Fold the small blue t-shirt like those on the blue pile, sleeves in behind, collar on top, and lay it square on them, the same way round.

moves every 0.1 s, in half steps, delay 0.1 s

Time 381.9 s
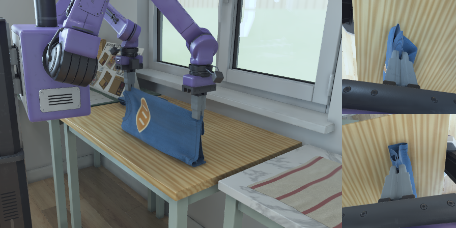C518 R525582488499600499422499438004e464471475 L464579563499600499578501562004e407489613

R517520514493500507500 L519518514493500507500
R517520514493500507500 L518522516493500509500
R519522514493500509500 L517526516493500509500e523530514
R519524514493500509500 L517528516493500509500
R519526514493500509500 L519528514493500509500
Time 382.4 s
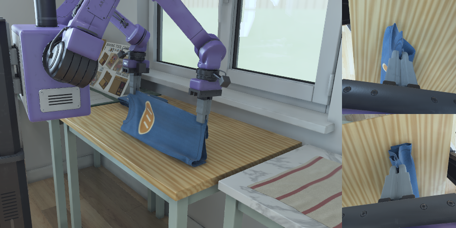C518 R529586492493600494422491438004e471475480 L469584566492600494578509562004e411493615

R518526516491500509500 L519528514493500509500
R518526516491500509500 L518528516491500509500
R518526516491500509500 L518530516491500509500
R519526514491500509500 L518528516491500509500
R519528514493500511500 L518530516491500511500
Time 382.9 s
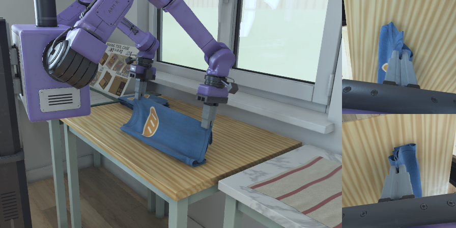C518 R533592495485598488423481439004e479482485 L473590569485598488577519561004e417500617

R521528514493500511500 L518528516493500511500
R520528516493500511500 L518530516493500511500
R520526516491500509500 L521528514493500509500
R518526516491500509500 L518528516491500509500
R518526516491500509500 L518528516491500511500
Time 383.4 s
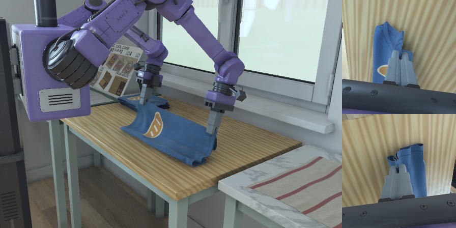C518 R538598498477596482425471440004e488491489 L477597573477596482575529560004e422506617

R518528516491500511500 L518530516491500511500
R519528514491500511500 L519530514491500511500
R519528514493500511500 L519528514493500509500
R519526514493500509500 L517528514493500509500
R517524514493500509500 L515528514493500509500e520538498
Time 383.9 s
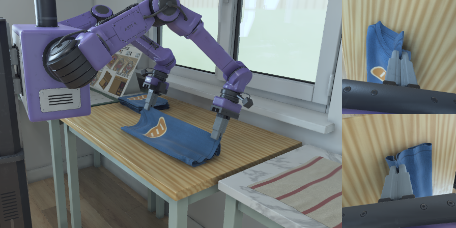C518 R542604502469592475428461442004e495502491 L481603576469592476572539558004e428514617

R517524514491500509500 L515528512493500509500
R517524514493500509500 L515526512493500509500
R515524512493500507500 L515526512493500509500
R515524510493500507500 L513524511493500507500
R513522509 L513524509495500506500
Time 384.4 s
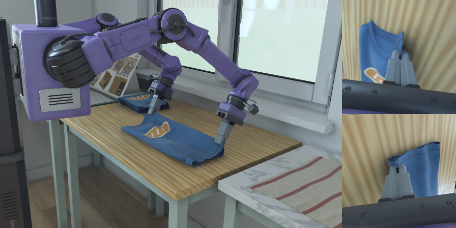C518 R546610505463588470431453445004e501515493 L485609579462588471569548555004e433521615

R511520509498500504500 L511522511
R511518509 L511520509
R511516509 L509518509
R509516507 L509516507
R507514507 L507516507
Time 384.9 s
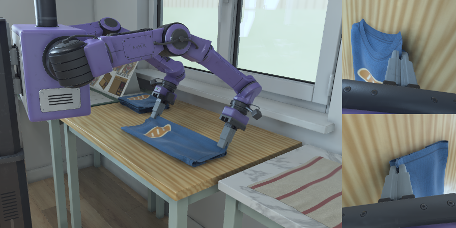C518 R548614507461587469432450446004e504524493 L487614581461587469568550554004e436526613

R506508505 L506510505
R504504502
hold
hold
hold
R506496503 L504496504
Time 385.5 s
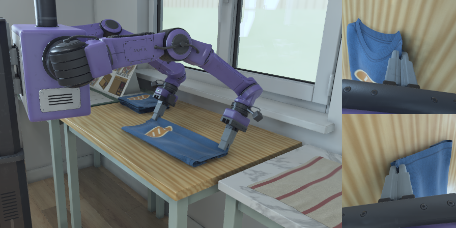C518 R549615508461587469432450446004e504528492 L488615582461587469568550554004e437528613

R509494507 L507494507
hold
R504498504
hold
hold
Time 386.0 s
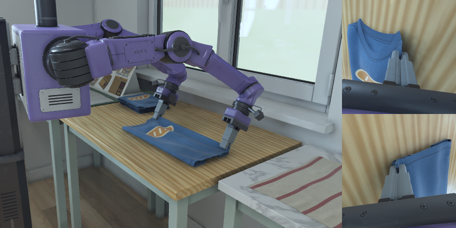C518 R550615509461587469432450446004e505529492 L489615582461587469568550554004e438528612

hold
R502498502500500500522 L502496502498500502522
R506494505 L506494505
R511488509 L509490509
R515484512 L513486511500500500500
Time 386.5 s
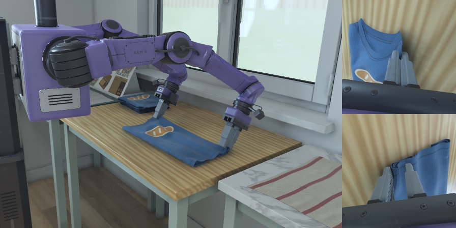C518 R551614509461587469432450446026e505530492 L490614583460586469567550554004e438528612

R517480514 L517478514
R517474514 L519472514
R515466512 L517464512
R511462507 L513462509
R506472505 L508470505
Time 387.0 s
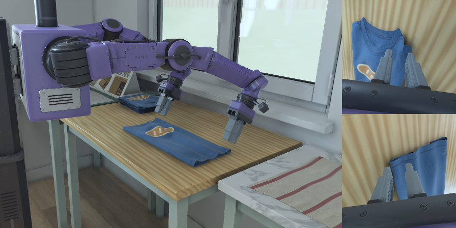C518 R555609512461587469432450446026e506535491 L494608586461586469567550554026e439527611

R502484502
hold
hold
hold
R496494498498506498540 L502492498498506498540
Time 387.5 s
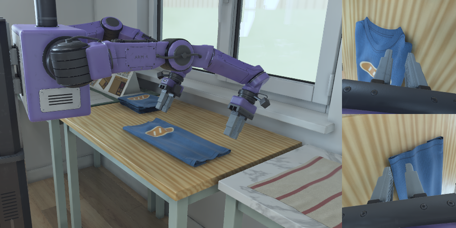C518 R555606513461587469432450446026e506534491 L494606586461586469568550554026e439525610

R490486495498514496540 L504486496499514494540
R485478492499520492532 L509478493497520492535
R479476492499524492500 L511476491497524492500
R473474491499526490500e475418510 L513474487495526491500
R469474493499528490500e469420509 L516474485495528489500
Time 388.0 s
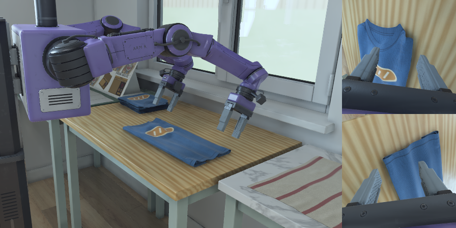C518 R552602511461588473424453455070e504524491 L496602585461588472576548544070e439524610

R462472496499530488500 L518474480493530489500
R456472498499534488500 L521474476493532487500e509500489
R450474499497536488500 L523476472493532487500
R446476501497536488500 L525478468493534487500
R441478504497536486500 L528478465493536487500
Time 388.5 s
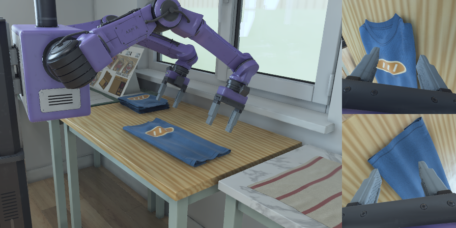C518 R543597511464592481411461476070e496506493 L500596580463590476588542522070e441523607

R437480508499538486500e448428495 L528480461493538485500
R431482509499540486500e449430487 L530482457493538485500
R429484511499540486500e452434477 L530486457491538485500
R426488515497540486500e452440475 L533490455491538485500
R426492517497540486500e455446471 L531492453491538485500
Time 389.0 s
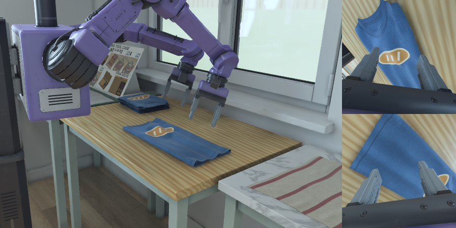C518 R529593512471595490404472505070e484491492 L507593571466592482594533493070e445523601

R426496521497542486500e454452477 L531496453493538485500
R426498521499540486500e452458481 L531500453493538485500
R430502521499540486500e455464483 L531502455494538483500
R434504521499540486500e462470482 L528506457491538485500
R437508522497538486500e465476488 L524508458491538485500
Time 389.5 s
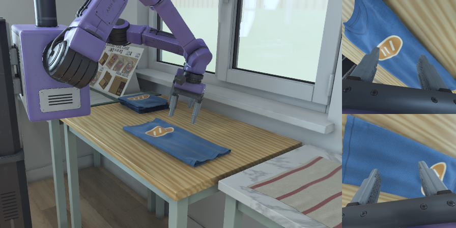C518 R513592517481598497408483535070e473480487 L514592561472595486591521464070e450526594

R441510524499538488500e464482494 L522512462491536485500
R445512523499536488500e466488503 L522512466493534485500
R451514523499534488500e469492505 L519516470493532487500
R460516520499532488500e475494508 L517516474495532487500
R466518519499530490500e479498510 L515518475495530487500
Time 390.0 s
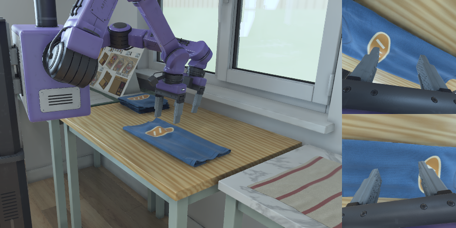C518 R500595522491600499420493560070e465476487 L519595553478597487579510440070e452529589

R472518517499530490500e485500513 L510518481495528489500
R474518517499526490500e487502513 L508518483495524491500
R480516516499524492500e488504515 L505516488495522491500
R485516513501520492500e488506515 L505516490495520491500
L503510494
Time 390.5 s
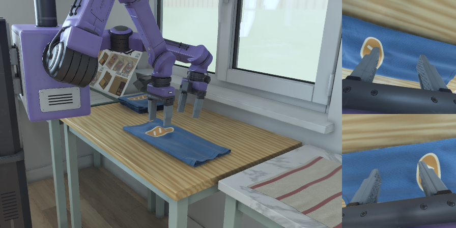C518 R495599526498600499434499575070e461476489 L521599549483598487566502425070e453532587

R496504504500506498500
hold
R500500500 L500500500500500500500
L500500500
R500502500 L500502500
R500510500 L498512498
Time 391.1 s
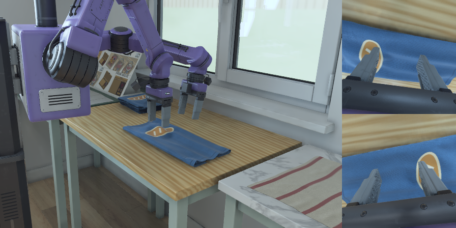C518 R494600526500600500437500578070e460477491 L521600549484598487563500422070e453533588

R498522500e517510508 L498522498
R498534500e529516509 L496534498
R498542500e537520510 L496542498
R498546500e539524512 L496546498
R498546500e539524512 L496546496
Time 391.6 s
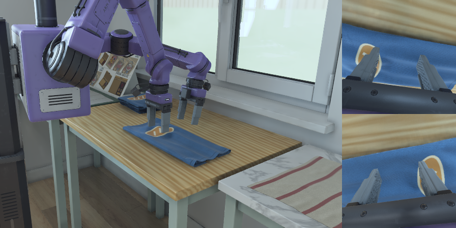C518 R494606526500600500437500578070e465479492 L520606548484598487563500422070e453536588

R498544500e537524512 L494542495
R498540500e533524511 L494538495
R500534500e527522509 L496532498
R500526500e519518508 L496526498
R500516500 L498516498
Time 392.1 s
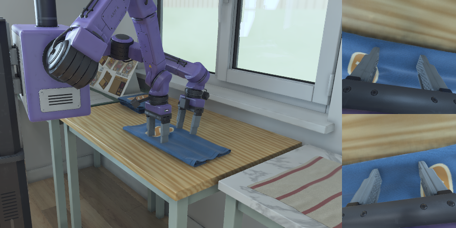C518 R493615526500600500437500578070e473484495 L519615547484598487563500422070e454540587

hold
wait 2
R500500500
R500502500 L500502500
R500504500 L498506500
R500506500 L498508500
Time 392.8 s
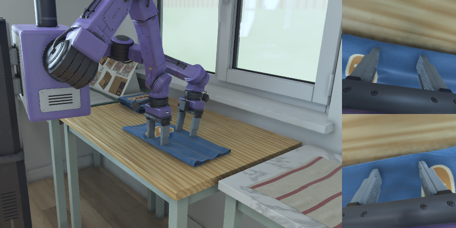C518 R493617526500600500437500578070e474486496 L519616547484598487563500422070e454541587

R500506500 L498508500
R500506500 L498506500
R500506500 L498508498
R500508500
hold
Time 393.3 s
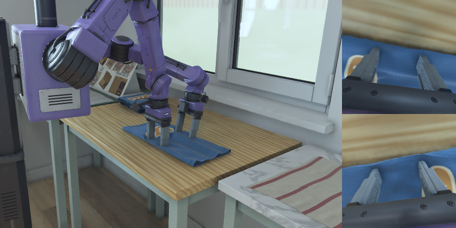C518 R493618526500600500437500578070e474487497 L519618547484598487563500422070e454542587

hold
hold
R500504500
L500506500
R500506500
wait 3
R500504500500500500496 L500506498500500500496
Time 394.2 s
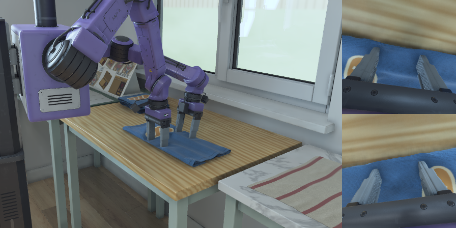C518 R493619526500600500437500578069e475487497 L519618547484598487563500422070e454542586

hold
R500506500500500500496 L500506500500500502496
hold
R502504500500498500496 L500506500500500502496
hold
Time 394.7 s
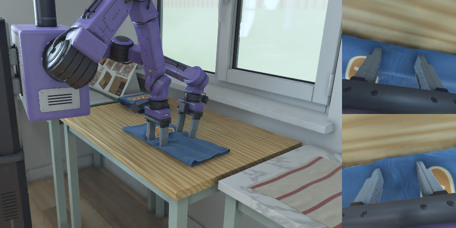C518 R493619526500600500437500578058e475487497 L519618547484598487563500422059e454542586

R502506500500500500496 L500506500500500500496
hold
R500506498500500500496 L500506502500500500496
hold
R500504498500500500496 L500506500500500502496
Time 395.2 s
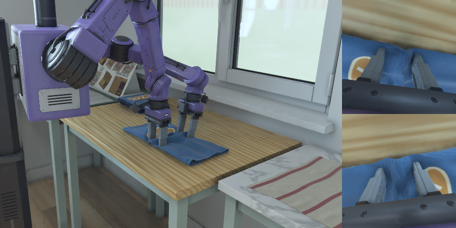C518 R493619526500600500437500578051e475487497 L519618547484598487563500422051e454542586

hold
R502506500500500500496 L500506500500500502496
hold
R502506500500500500496 L500508500500500500496
hold
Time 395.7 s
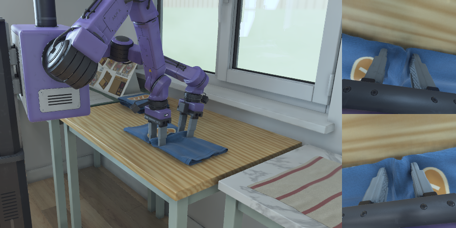C518 R493619526500600500437500578040e475487497 L519618547484598487563500422040e454542586

R500506500500500500496 L500506502500500500496
hold
R500506500498500500496 L500508500500500502496
hold
R502506500500500502496 L500506500500500502496
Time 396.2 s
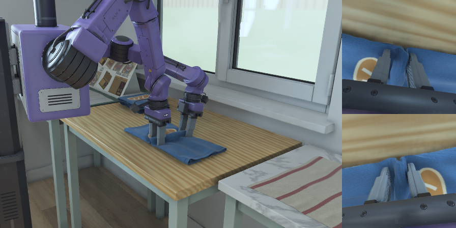C518 R493619526500600500437500578032e474487497 L519618547484598488562500422032e454542586

hold
R502506498500500500496 L500508500500500500496
hold
R500506500498500500496 L500506502500500500496
hold
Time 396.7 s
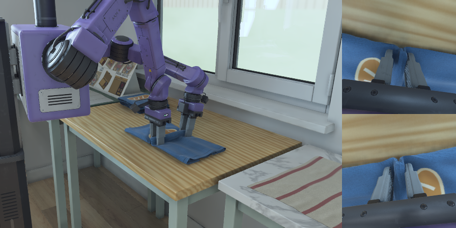C518 R493619526500600500437500578022e475487497 L519618547484598488562500422022e454542586

R502506500500500500496 L502508500498500502496
R502506498500500500500
R500506498500500500496 L500508500500500502496
hold
R500506500500500500496 L500506500500500500496
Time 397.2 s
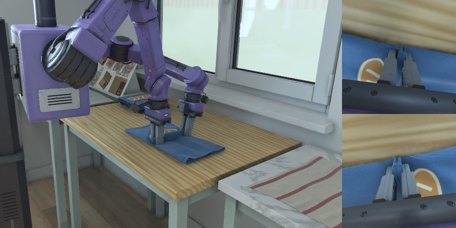C518 R493619526500600500437500578015e475487497 L519618547484598487562500422015e454542586

hold
R502506500500500500497 L500506502500500500497
L500508500
R502506498500500502497 L500508500500500502497
hold
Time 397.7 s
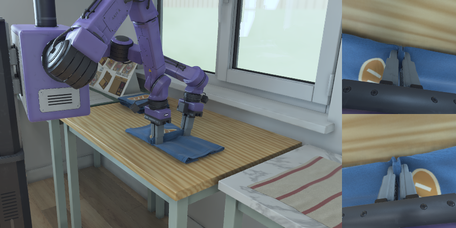C518 R493618526500600500437500578009e474487497 L519618547484598488562500422008e454542586

hold
hold
R500506500498500500497
Le495526506
Le493544507
Le489558507
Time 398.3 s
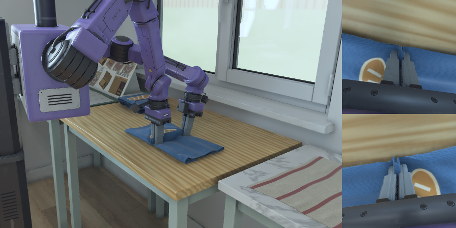C518 R493618527500600500437500578008e475487497 L519618547484598488562500422008e454543586

Le488560503
Le488562497
Le489560493
Le487558489
R502502498 L502504500e491542487
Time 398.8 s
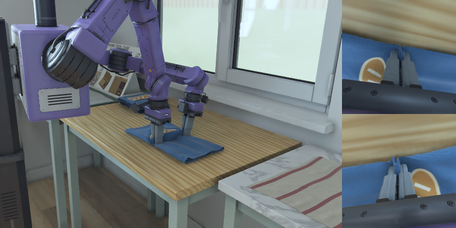C518 R493618527500600500437500578008e475487497 L519618547484598487562500422008e451555587

R500492498 L502498500e495524491
R500484498 L502490502
R500476498 L500482500
R500472500 L500472500498500500500
R500468500 L500468500498500500497
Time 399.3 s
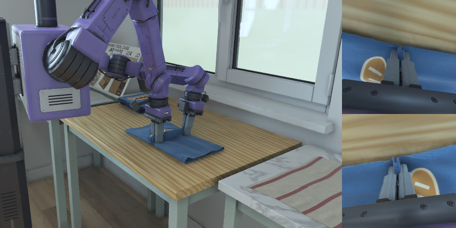C518 R493616526500600500437500578008e474486495 L519616547484598487562500422007e450560586

R498464500 L500464500
R500462500 L500462502
R500460500 L500460500
R500458500 L500456500e504484502
R500454500 L500454500
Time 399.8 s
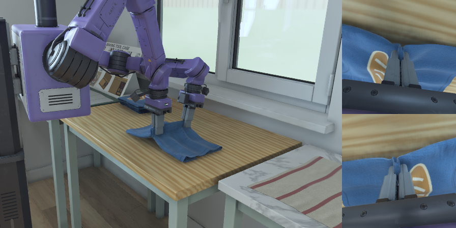C518 R493608526500600500437500578008e471481491 L519608547484598486563500422007e451556588

R498452500 L500452500
R498452500 L500452500
R500450500 L500450500
R500450500 L500448500
R500448500 L500446500e504476500
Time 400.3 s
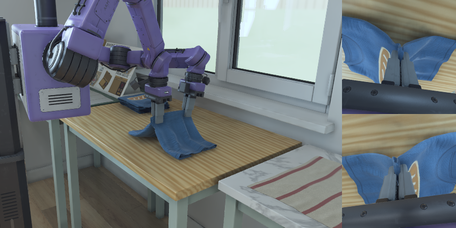C518 R493598526500600500437500578008e466475484 L519598547484598486563500422007e452551589

R500448500 L500446500
R500446500 L498448500
R500446500 L500446500
R500446500 L500446500
R500446500 L500446500
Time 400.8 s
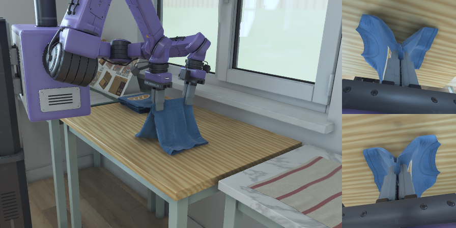C518 R493586526500600500437500578008e462470477 L519586547484598486563500422007e452544589

R500448498 L500448500
R501448494500496500500e490488463 L498448498500494500500
R503450486500490500500e501490452 L497448494500490500500
R506450479500484500500e516492437 L495450491500484502500
R509450473498480500500e530498427 L495452489500482502500
